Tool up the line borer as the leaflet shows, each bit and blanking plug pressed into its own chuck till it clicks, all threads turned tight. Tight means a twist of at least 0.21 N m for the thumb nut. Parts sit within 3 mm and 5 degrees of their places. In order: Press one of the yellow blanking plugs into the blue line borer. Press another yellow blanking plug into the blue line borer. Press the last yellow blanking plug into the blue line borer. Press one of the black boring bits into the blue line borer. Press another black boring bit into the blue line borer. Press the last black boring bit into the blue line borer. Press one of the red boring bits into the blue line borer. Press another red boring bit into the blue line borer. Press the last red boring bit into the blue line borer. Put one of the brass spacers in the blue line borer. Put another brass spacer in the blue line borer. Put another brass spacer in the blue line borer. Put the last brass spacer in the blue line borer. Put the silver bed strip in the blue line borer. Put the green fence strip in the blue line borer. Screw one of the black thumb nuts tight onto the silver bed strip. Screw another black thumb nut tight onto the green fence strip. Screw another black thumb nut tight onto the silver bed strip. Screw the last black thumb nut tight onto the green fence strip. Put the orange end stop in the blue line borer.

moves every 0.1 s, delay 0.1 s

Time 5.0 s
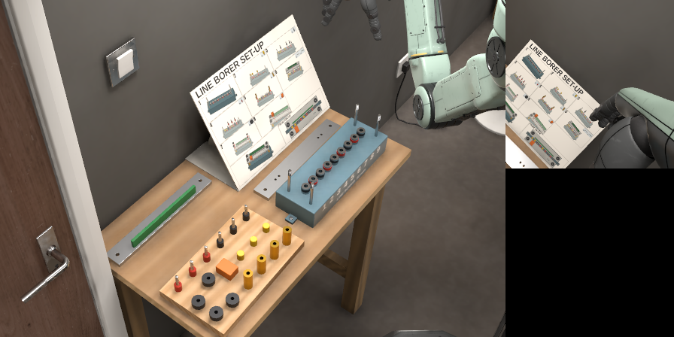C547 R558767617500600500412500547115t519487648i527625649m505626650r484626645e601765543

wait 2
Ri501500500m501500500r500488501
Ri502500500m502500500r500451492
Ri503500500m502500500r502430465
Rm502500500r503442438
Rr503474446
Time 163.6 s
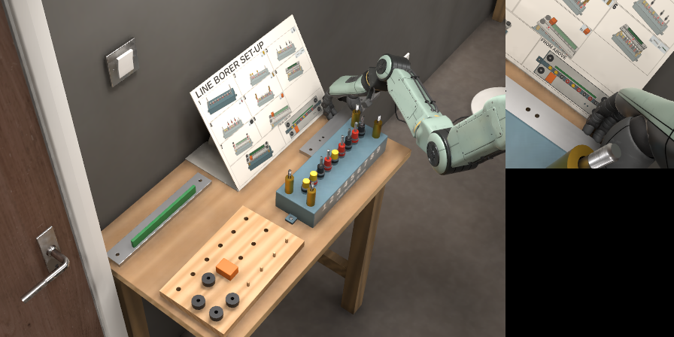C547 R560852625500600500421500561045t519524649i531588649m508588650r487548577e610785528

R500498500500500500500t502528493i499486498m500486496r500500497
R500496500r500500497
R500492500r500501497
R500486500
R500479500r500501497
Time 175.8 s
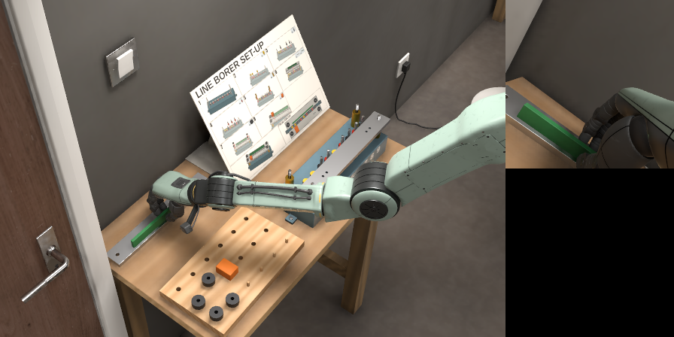C547 R443847532478596517424472558010t519541649i531570650m508571650r487548580e562778491

Rt500499500i500495500m500494500
Rt500505498i500498499m500497498
Rt501514495i499495497m499494496r500500497
Rt502522492i498492496m499491494r500500496
R500498499t503522492i498490496m499490495
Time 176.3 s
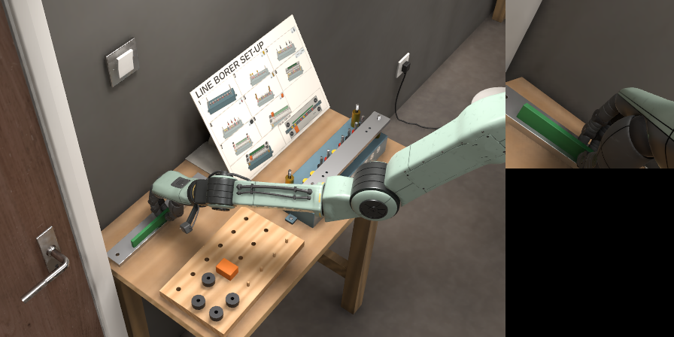C547 R443847532478596517424472558004t519543648i531567650m508567650r487548579e562778491

R500497500r500500497
R500494500r500500497
R500491500r500500497
R500484500r500501497
R500477500m499489494r500501497
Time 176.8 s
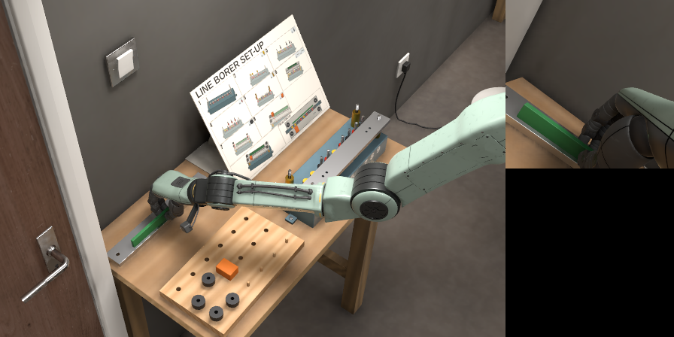C547 R443846532479596517424473558003t520545648i531567650m509567650r487549573e563779491

R500464500
R500455499r500501497
R502451498
R504451497
R507450494r500502499
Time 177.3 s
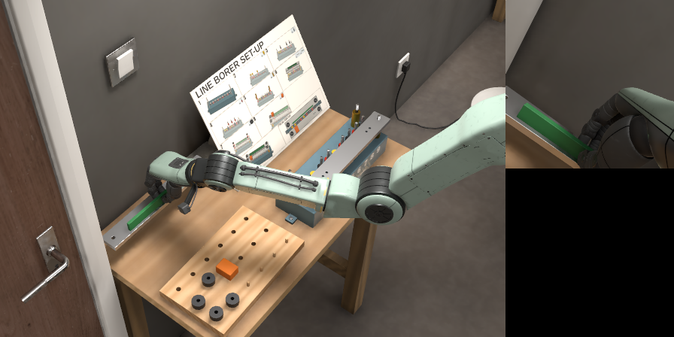C547 R443828532478596517424472559003t520545648i531567650m509567650r487550569e566781490

R512452490
R520460484
R529470479
R537483479
R543493484
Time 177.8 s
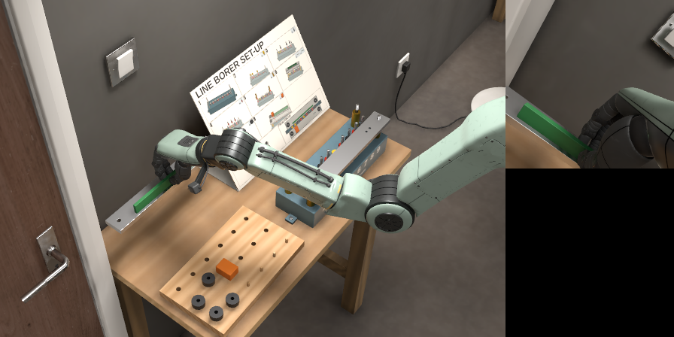C547 R452806525478596517424472558003t520545648i531567650m509567650r487552568e572785487

R546498496
R547499507
R546499516
R545499521
R543498524
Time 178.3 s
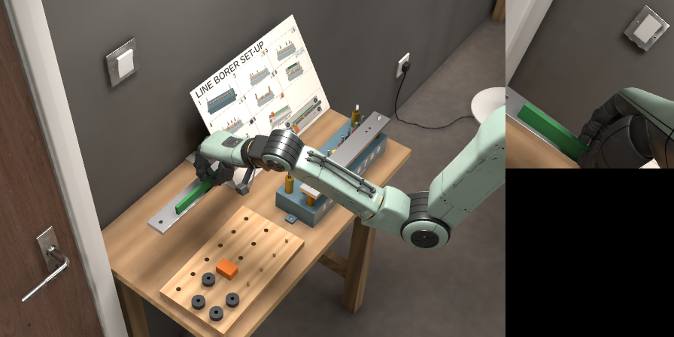C547 R477804525478596517424472558003t520545648i531567650m509567650r487552568e592794485

R542498525
R541498527
R541498528
R541498528
R540498528
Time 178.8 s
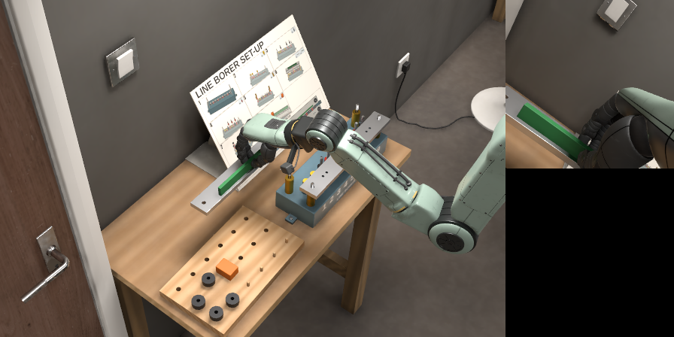C547 R500804540478596517424472558003t520545648i531567650m509567650r487552568e607798485

R539498527
R540498527
R540499527
R540498528
R540498528
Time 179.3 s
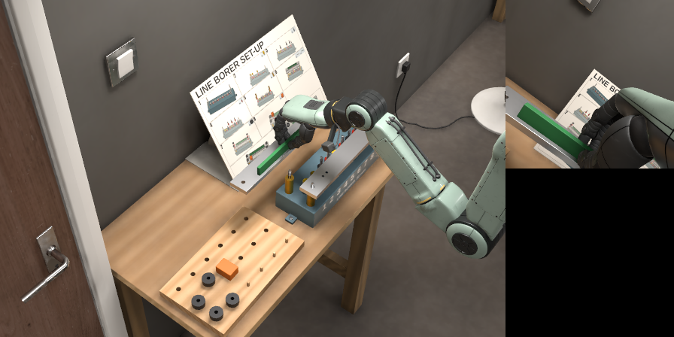C547 R521804555478596517424472558003t520545648i531567650m509567650r487552568e617799483

R539498527
R538499526
R536500524
R527506518
R517513511
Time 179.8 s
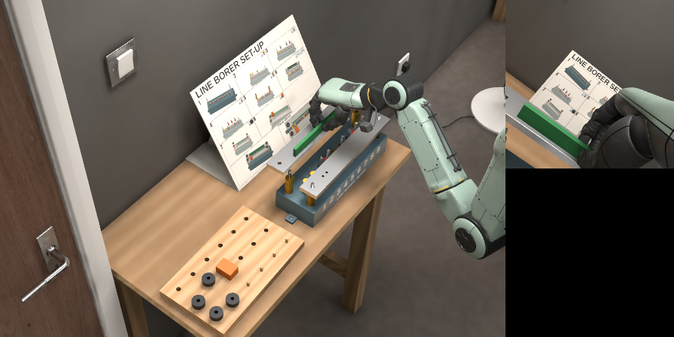C547 R542805571478596517424472558003t520545648i531567650m509567650r487552568e621800483

R508514505
R502510501
R500504499
R500500499501501500500
R501498500
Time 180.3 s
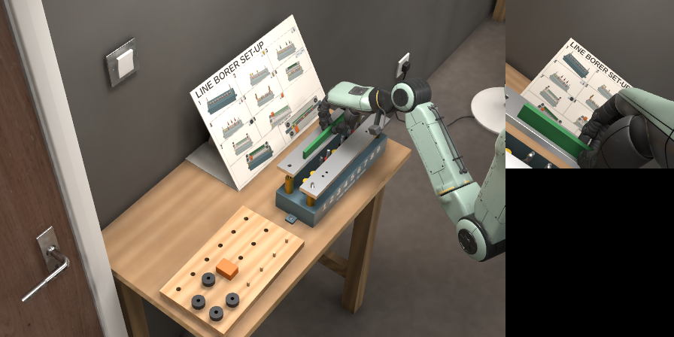C547 R547811574478596517424473558003t520545648i531567650m509567650r487552568e622800481

hold
hold
hold
R500497499
R500497498
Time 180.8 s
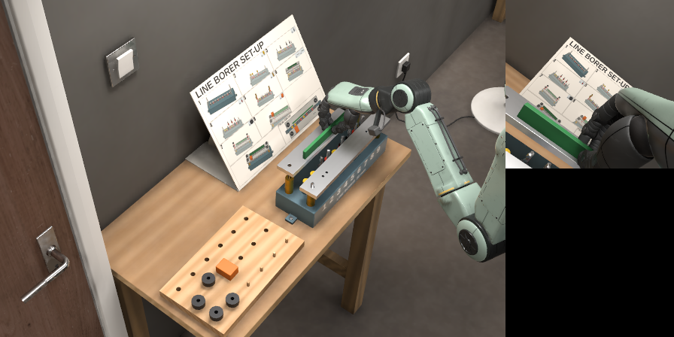C547 R547812574479596517424472559003t520545648i531567650m509567650r487552568e622800481

hold
hold
hold
R501498500500499501500
R501498500500499502500
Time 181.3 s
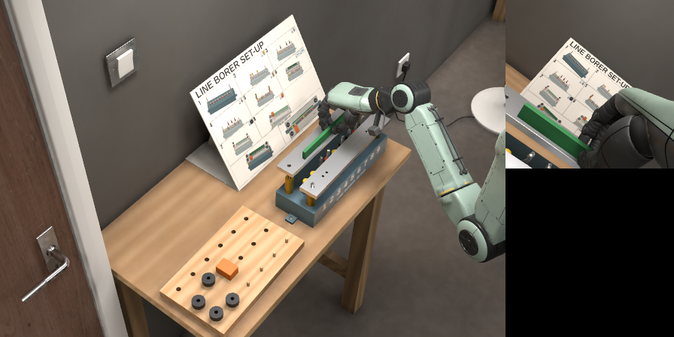C547 R547811574479596517424472559003t520545648i531567650m509567650r487552568e622800481

R501499501500499502500
R501499500501499502500
hold
R501498500500500501500
hold
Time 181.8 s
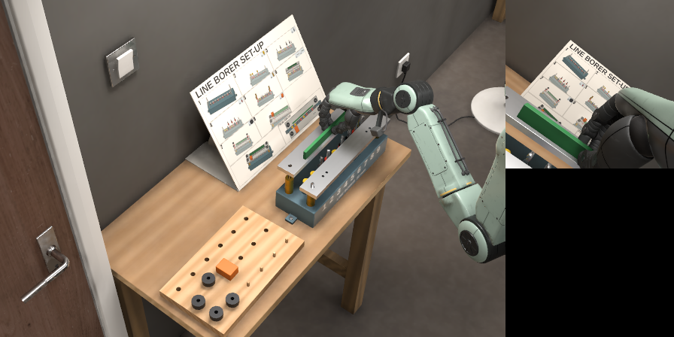C547 R547812574476595517424470557003t520545648i531567650m509567650r487552568e623800480

hold
R500499499
R500500498
R500501498
R501502499
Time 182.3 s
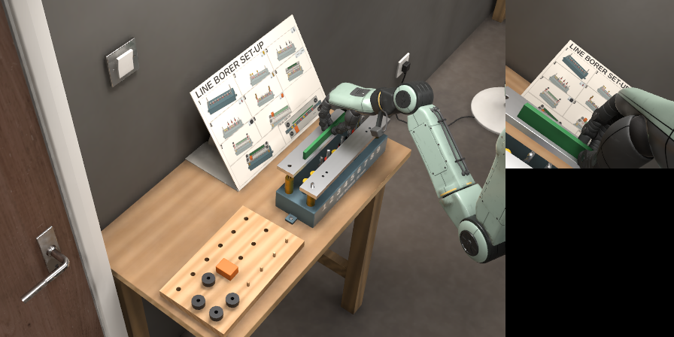C547 R547812574475595517424470558003t520545648i531567650m509567650r487552568e623800480

R501503500
R500503500
R500503500
R501503499t504520493i497489496
R501501499
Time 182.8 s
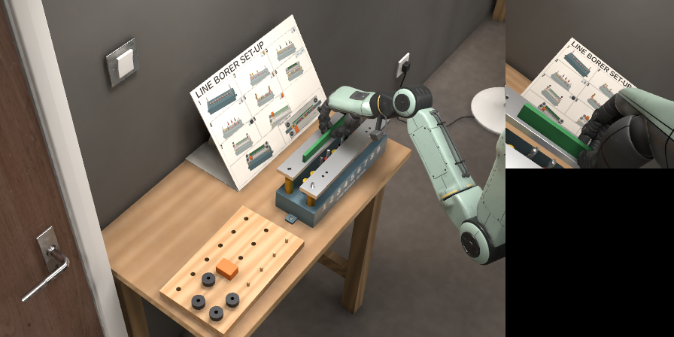C547 R547815574475595517424470558003t520545648i531567650m509567650r487552568e623800479

hold
hold
R500500500501500500500
R500501501
R501502501
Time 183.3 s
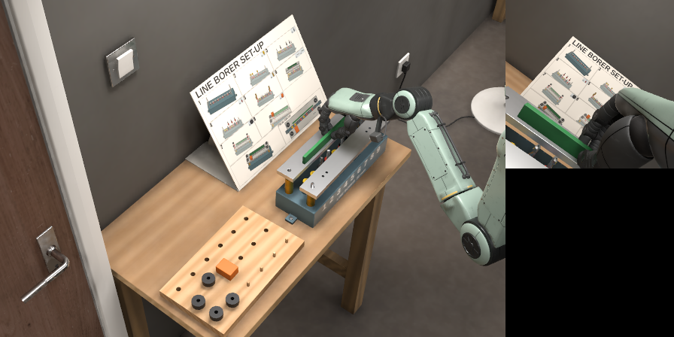C547 R547816574475595517424470557003t520545648i530567650m509567650r487552568e623800479

R501501500
R500500500
R499499500
R499499498
R499499497
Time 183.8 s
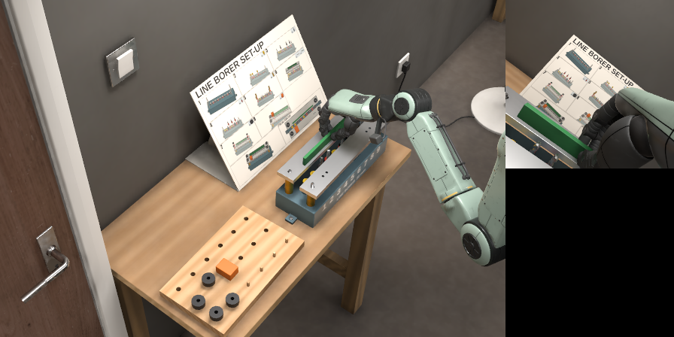C547 R547817575475595518424470557003t520544648i530567650m509567650r487552568e624800478

R501499498
R503499499
R503499501
R501499503
R498498502
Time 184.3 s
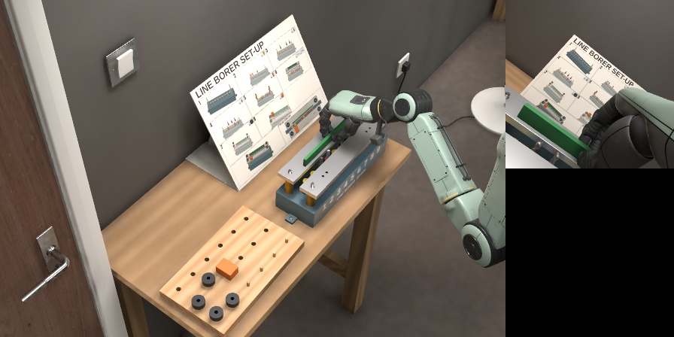C547 R548818574475595517424470557003t520545648i530567650m509567650r487552568e624800478

R497498500
R498498498
R500498497
R502498497
R503498498
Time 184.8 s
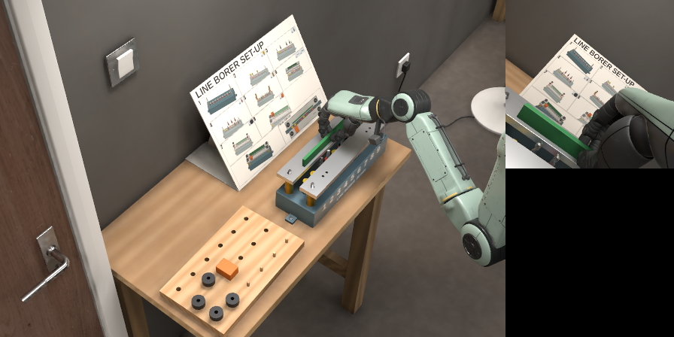C547 R547818574476595518424470557003t520544648i530567650m509567650r487552568e624800478

R502500500
R500502501
R499502501
hold
Rt502521493
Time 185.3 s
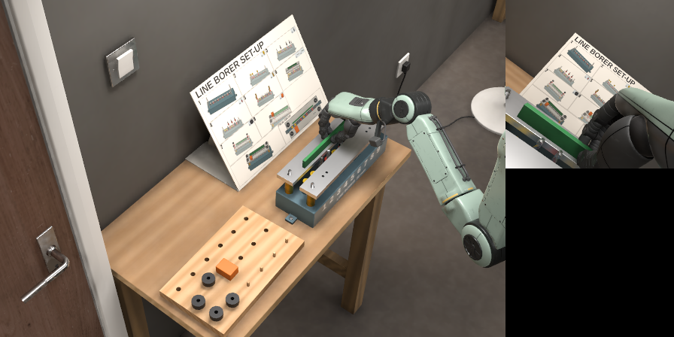C547 R547820574475595517424470557003t520544648i530567650m509567650r487552568e624800478

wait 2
R500500500500500500500t501511496i499495498m499495497
Rt500500499i500499500m500499500
Rt500499500i500501500m500501500
hold
Rt501500500i500501500m500501500
Rt500500499i500501500m500501500
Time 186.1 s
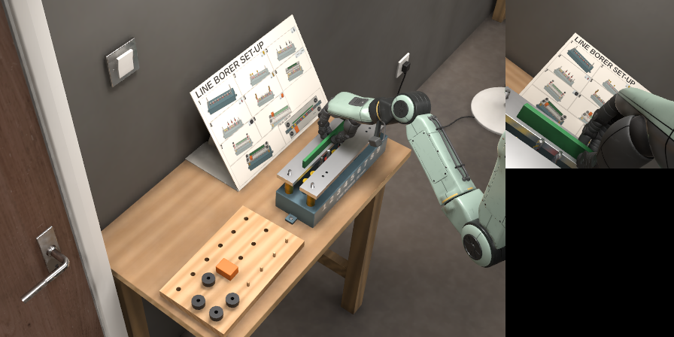C547 R547819574475595518424470557007t520542649i530568650m509568650r487552568e624800478

Rt500496500i500505500m500506500r500500501
R500500500t500494500i500505500r500498505
Rt500496500r500499506
R500498500t499500500m499501500r500499506
R500488499t500498500i500504500m499504500r500499506
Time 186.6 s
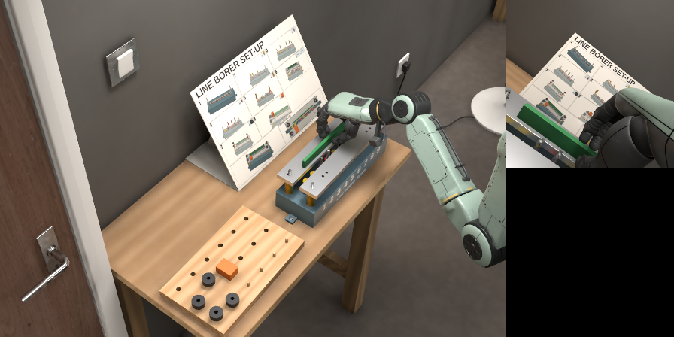C547 R547820574475595517424470557018t520537648i530574650m509574650r487551573e624800478

R498478497t500494500i500507500m500507500r500498505
R490475489499500499500t500491500i500510500m500509500r500498504
R481477479498501498500
R473487469498502498500
R468496462498502497500
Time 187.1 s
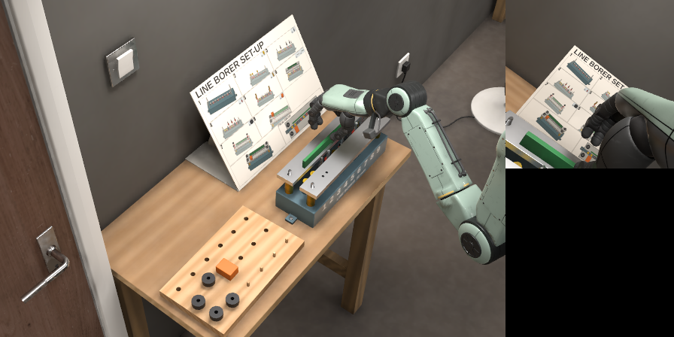C547 R541809568477596517424472559035t519529648i530584650m508583650r487548580e623800480

R466499460497502497500
R466499460497502498500
R466500461497502498500
R466500461497502497500
R465500459497502497500
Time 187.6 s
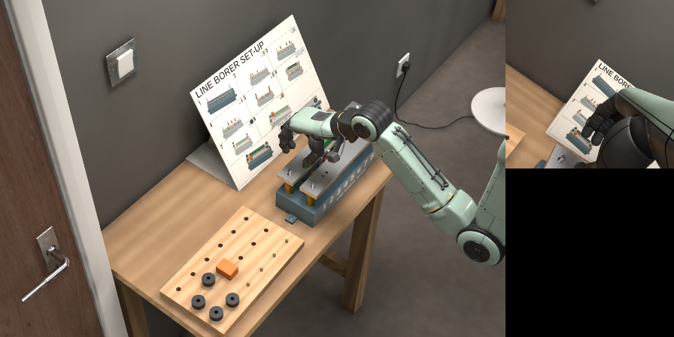C547 R523808545484598513426479564036t519529648i530584650m508584650r487548580e621800479

R464500458497502497500
R464500458497502497500
R464499459496502497500
R464499459496502497500
R464500459497502497500
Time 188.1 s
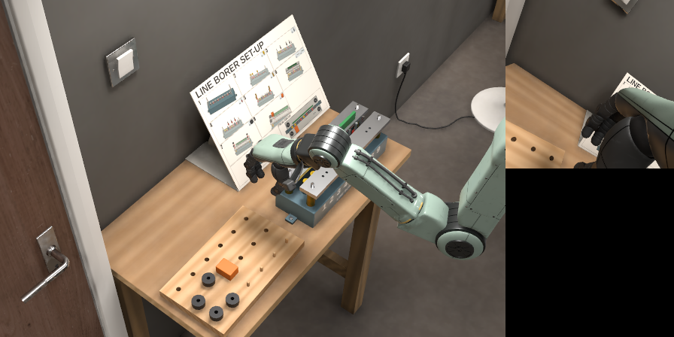C547 R504808521491599509428487568036t519529648i530584650m508584650r487548580e609799482

R464500458497502497500
R464500458496502497500
R465504459496502497500
R465510460496503496500
R468520463496503497500
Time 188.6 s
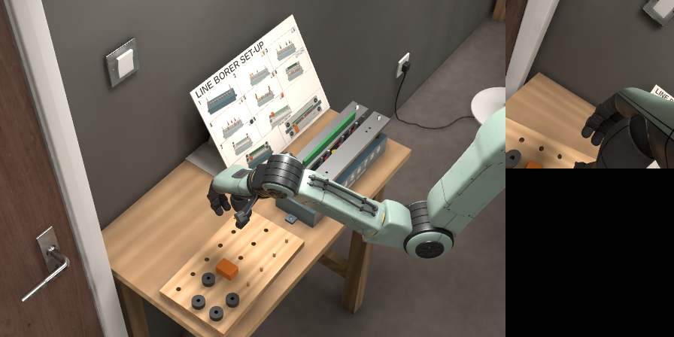C547 R485810497498600503431496572036t519529648i530584650m508584650r487548580e589794478

R473530468498501498500
R480541476499500500500
R487548484
R494549492
R499547498
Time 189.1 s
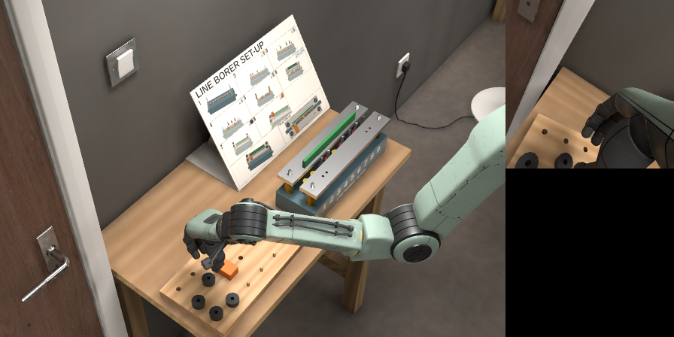C547 R473831483501600501433500574036t519529648i530584650m508584650r487548580e580790473

R501538501
R501525501
R501512501
R501504501
hold
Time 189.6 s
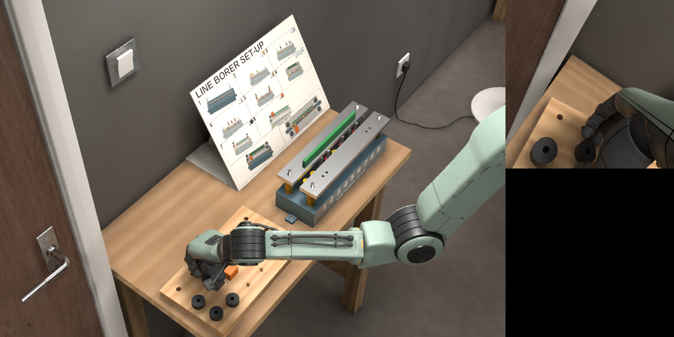C547 R473845483501600501433500574036t519529648i530584650m508584650r487548580e582791473

hold
hold
R500502501t500501500i500499500m500499500
R501503501t500504500i500496500m500495500
R501502500499500500500t500505500i500495500m500495500
Ri500495500m500495500
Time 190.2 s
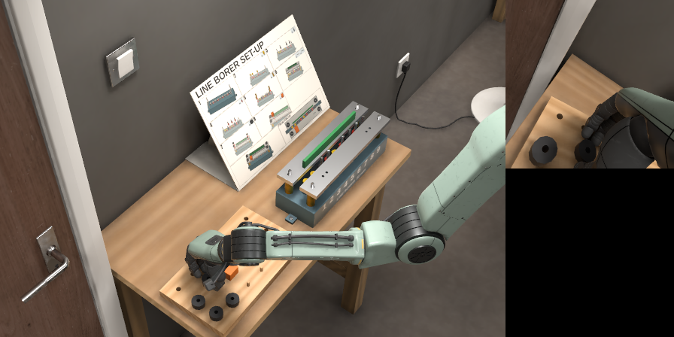C547 R473846483500600501433500574034t519530648i530583650m508582650r487548580e582791473

Rt500504500i500495500m500495500
Ri500495500m500495500
Rt500501500i500499500m500499500
Rt501506498i500498499m500498498r500500499
Rt501513497i499495498m500495497r500500496
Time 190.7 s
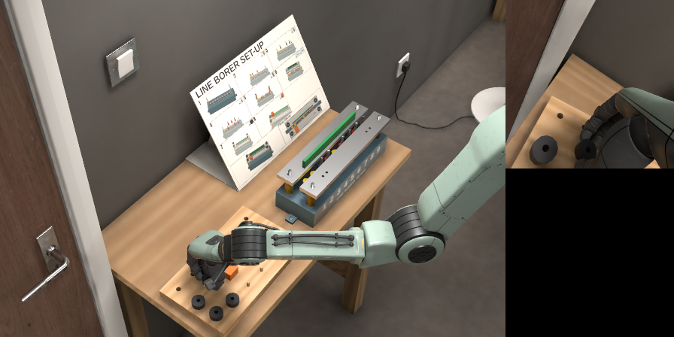C547 R473846483500600500433500574025t519532649i531577651m508576651r487548580e582791473

Rt501515496i499493498m500493497
R500498500r500500496
R500497500t501514497i499492498m499492498r500500497
R500496500r500500497
R500493500t501514496r500501497
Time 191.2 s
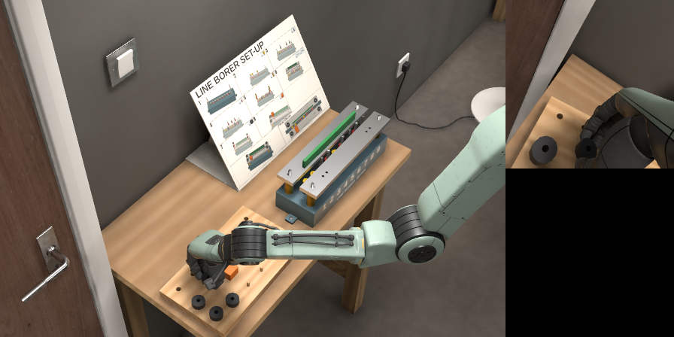C547 R473846483500600500433500574023t520535648i531577650m508576650r487548574e582791473

R500485500m500494498r500501497
R501476501
R503464504r500501497
R507455508
R513453513
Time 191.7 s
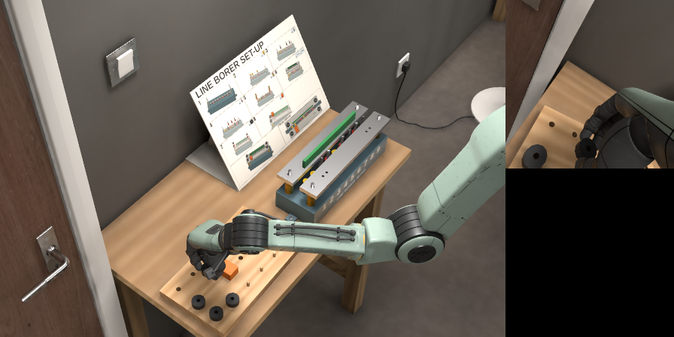C547 R474834484500600500433500574022t519535648i531577650m507575650r487550570e582791473

R520457520r500502499
R527467528
R532476533500501499500
R535486536
R537494537501501499500
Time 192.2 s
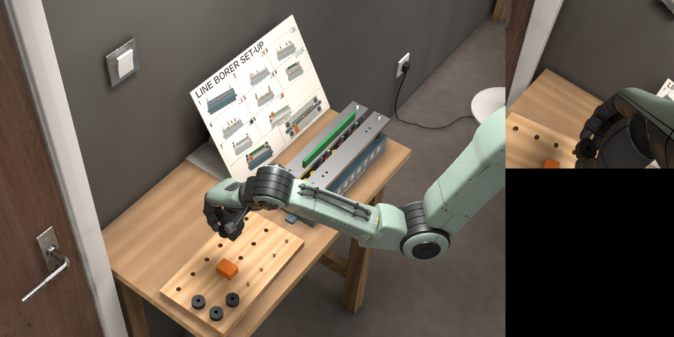C547 R486813496499600500433500574022t519535648i531577650m507575650r487552568e587793477

R537498538501501499500
R537500538500501499500
R537501538
R537500538500501499500
R537500538501502499500
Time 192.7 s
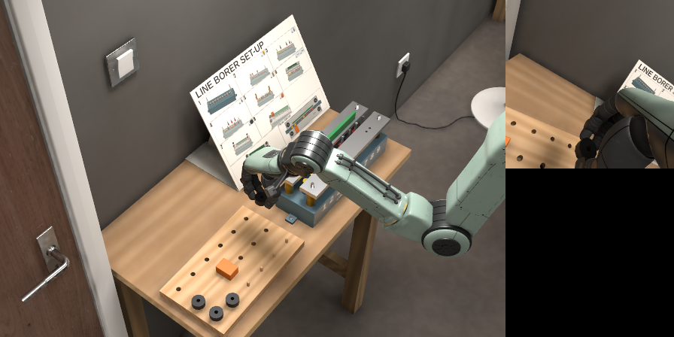C547 R506812517500600499434500575022t519535648i531577650m507575650r487552568e602797482

R537500538
R537500538
R537500538500501500500
R537500538
R537500537501501499500
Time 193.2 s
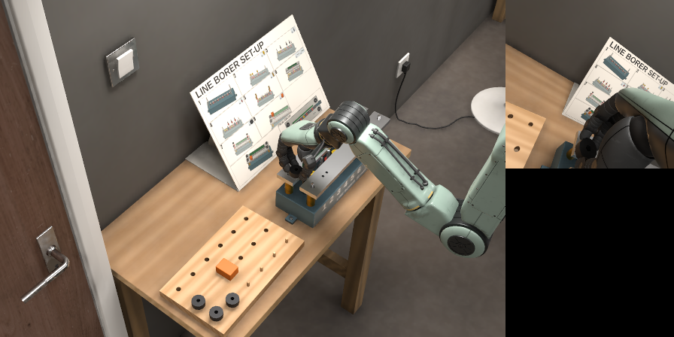C547 R526812539500600499435500576022t519535648i531577650m507575650r487552568e613799484

R536500538501502499500
R536500538
R537500538
R537500538501501499500
R537500538
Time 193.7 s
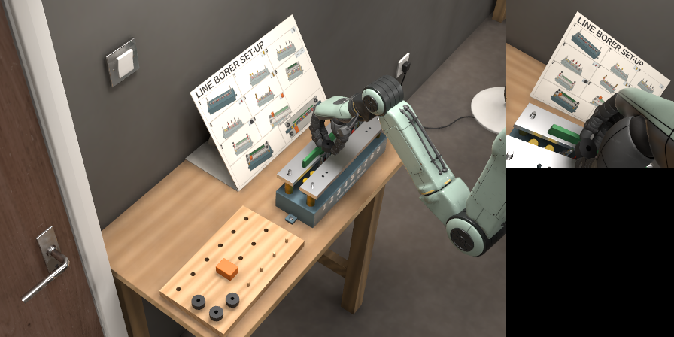C547 R546812561500600499437501577022t519535648i531577650m507575650r487552568e617799485

R536500537501501500500
R537500537500502500500
R537500537
R536500537501501499500
R534500536501501499500
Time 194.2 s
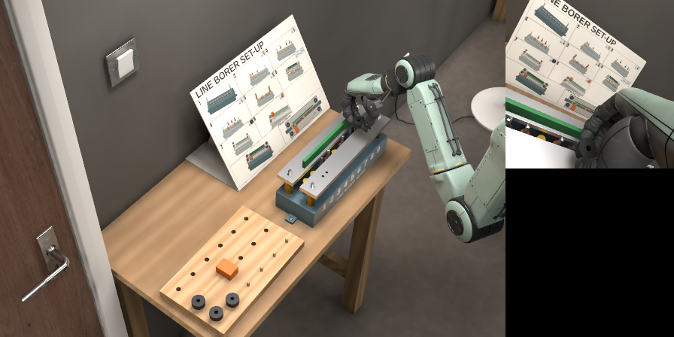C547 R567812582500600499438500579022t519535648i531577650m507575650r487552568e617798493

R528501530
R521503522
R512508511
R504511504
R501508500
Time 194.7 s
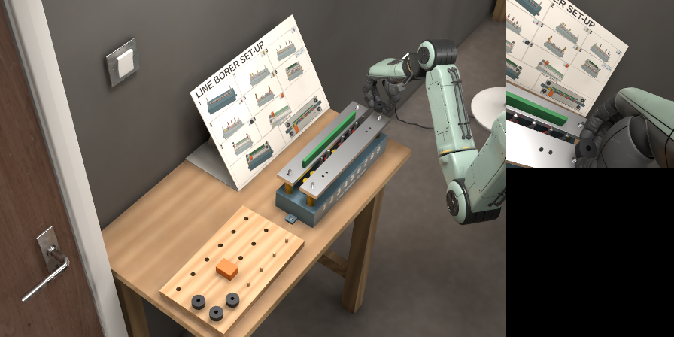C547 R580814597500600500439500579022t519535648i531577650m507575650r487552568e619797502

hold
hold
R500500500500501500500
hold
hold
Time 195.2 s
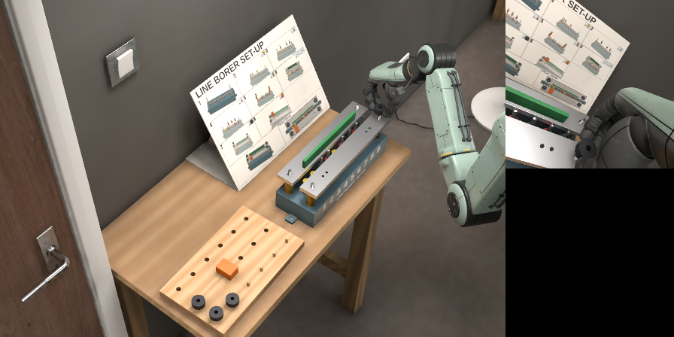C547 R581816597500600500439500579022t519535648i531577650m507575650r487552568e619797501

R500500499501500500500i498491497r500500499
R500501500
R500503500
R500505500
R500505500
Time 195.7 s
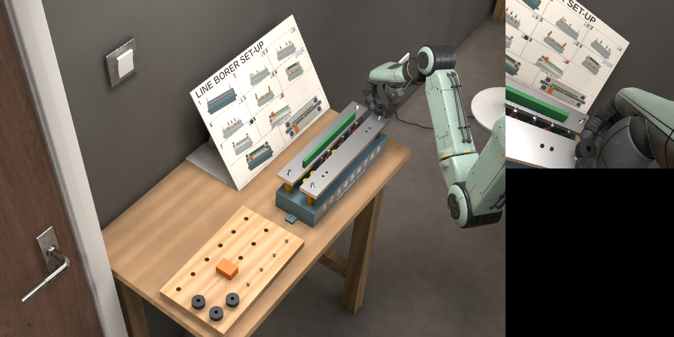C547 R581816597500600501439500580022t519535648i530577650m507575650r487552567e619797500

R500505500
R500505499
R500506499
hold
hold
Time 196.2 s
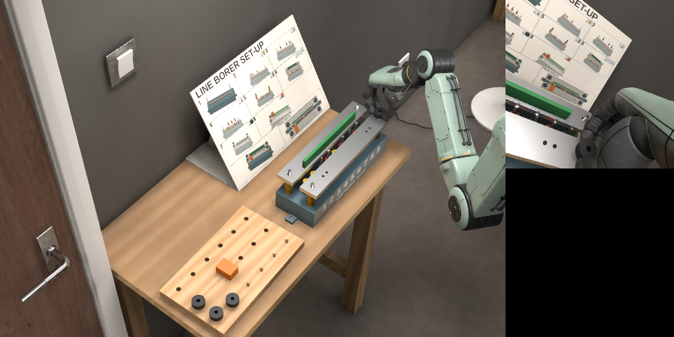C547 R581819597500600501439500580022t519535648i530577650m507575650r487552567e619798499

R499500500
hold
Rt502511497i499494498m501496498
Rt501504499i500498499m500499499
R500499500t500499500i500501500m500501500
hold
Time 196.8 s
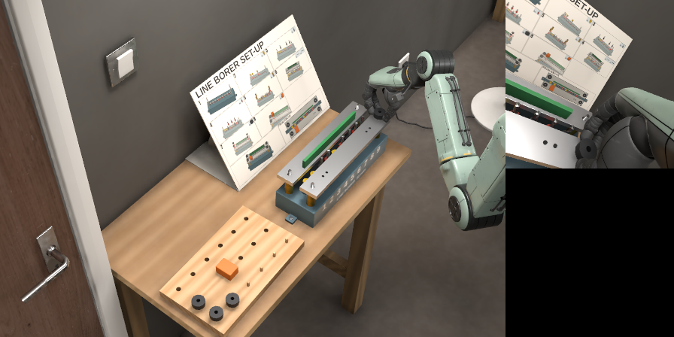C547 R581820597500600501439500580023t519534648i531577649m508575649r487552567e619798499

R499499500501500501500i500501500m500501500
R498498500505500504500t500499500i500501500m500501500
R498497501509500507500t501498500i500503500m500503500
R498496502511500509500t501494500i500507500m500509500r500498504
R496496502511500508500t501495500r500497507
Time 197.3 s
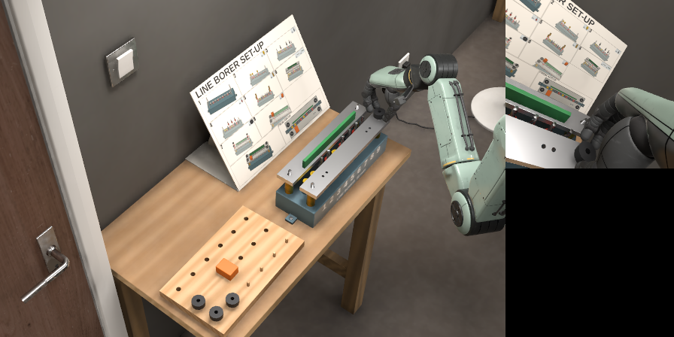C547 R580819597495600508440491579030t518530649i531579650m508577650r487552567e621798494

R487498500507500505500t501497499r500497509
R479500500r500499507
R479501509t501503499r500500505
R485502517t500504500m501500500r500500503
R496501521
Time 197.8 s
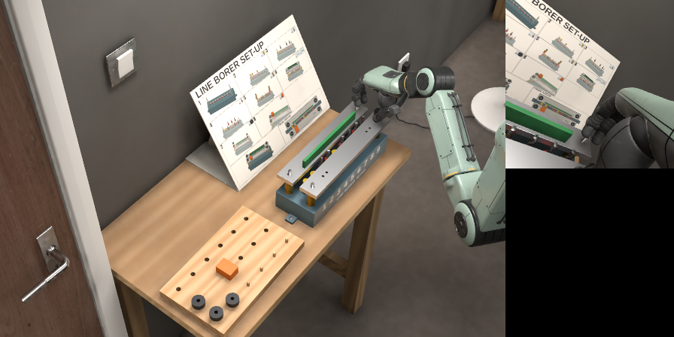C547 R572818599487597518441478577044t521522648i531585650m508586650r487549578e621799490

R508500521t499503500r500500501
R518500515t496502500
R524501505t493499501
R523502493t493495501
R518502482t494491502
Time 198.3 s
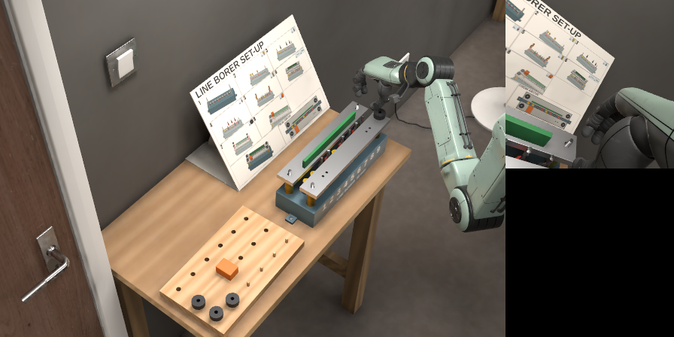C547 R576817608486597518441477578033t522533647i531585650m508586650r487549580e620798497

R506502476t498489502
R494501476t501488502
R483501483t506492501
R476502492t509498500
R477502505t509503500
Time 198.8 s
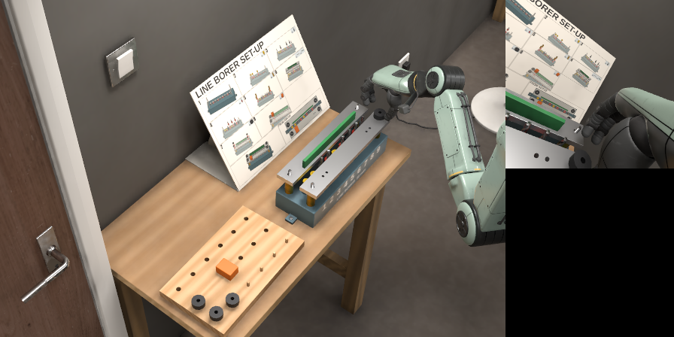C547 R577818598487597518441477577048t512518649i531585650m508586650r487549580e622799489

R483502517t506508499
R495501522t502508499
R507500521t499508499
R518500514t496505500
R525501505t493501500
